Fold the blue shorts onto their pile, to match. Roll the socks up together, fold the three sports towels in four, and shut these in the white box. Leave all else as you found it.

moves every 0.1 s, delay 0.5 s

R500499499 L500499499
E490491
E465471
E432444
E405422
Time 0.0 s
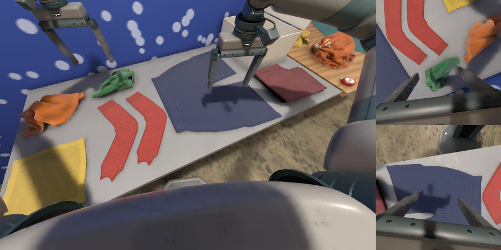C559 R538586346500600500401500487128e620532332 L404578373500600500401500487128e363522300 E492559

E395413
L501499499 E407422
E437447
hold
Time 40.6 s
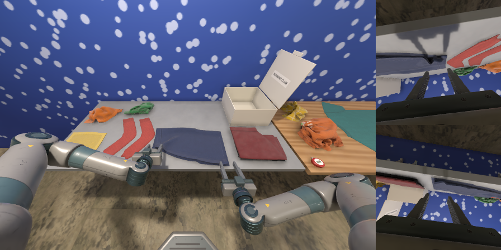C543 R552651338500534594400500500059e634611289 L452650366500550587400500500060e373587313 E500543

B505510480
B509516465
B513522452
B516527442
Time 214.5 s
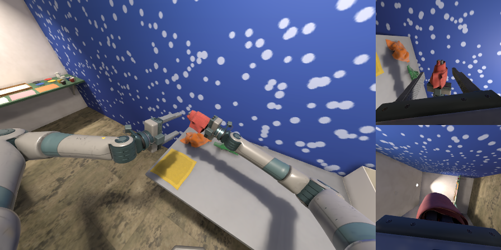C540 R502601393423483561485598509006e616622294 L489595367559529576518404523090e366567314 E503540

L508490497487500510500
L510493498487500510496
L513494500487500510500
L516494502488500510500
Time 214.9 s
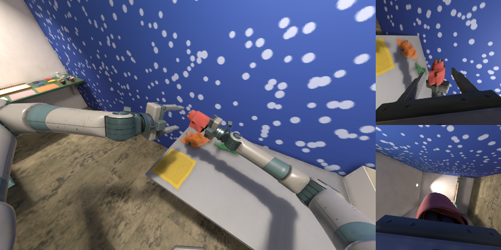C540 R502601393423483561485598509006e616621294 L491586367555547569529412537085e370546318 E503540

L519495504488500510500
L522495505487500510496
L523496506487500510500
L524496507487500510500
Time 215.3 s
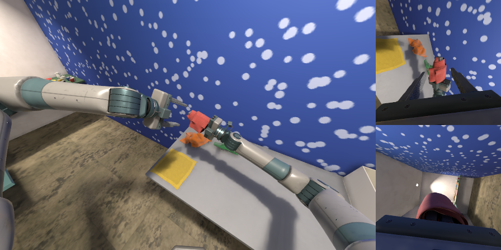C540 R502601393423483561485598509006e616622294 L494583366548564560539423551081e379532322 E503540

L524496507487500510500
L523496507487500510495
L521497508488500510500
L518497508488500510500e546492511
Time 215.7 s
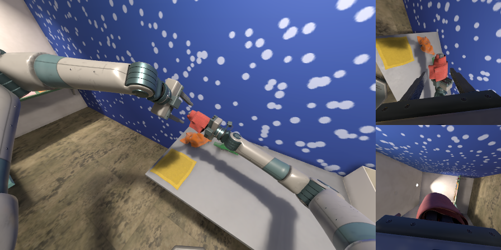C540 R502601393423483561485598509006e616622294 L501582368539578549548438562077e392522327 E503540

L515498507489500509500
L512499507489500509500
L508503507492500511500
L505506508494499513497
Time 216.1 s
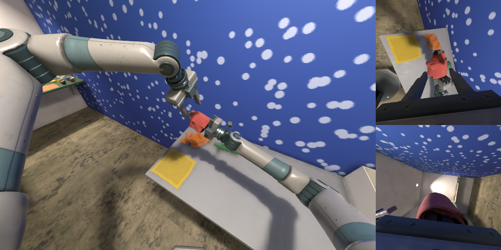C540 R502601393423483561485598509006e616622294 L510580372526591533556458571072e409517332 E503540

L504510507495499514500
L503513507495499514500
L502516506496499514500
L501518506497499513500
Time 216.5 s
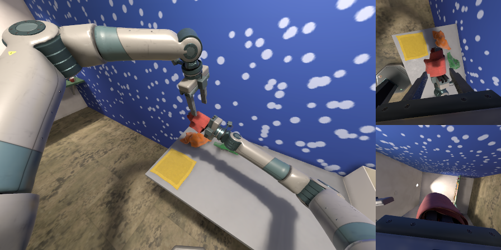C540 R502601393423483561485598509006e616621294 L515580375517596521560473576072e424515335 E503540

L501519504498499510500
L500519503498500507500e524509502
L499518501499500504500e514509502
L498517500
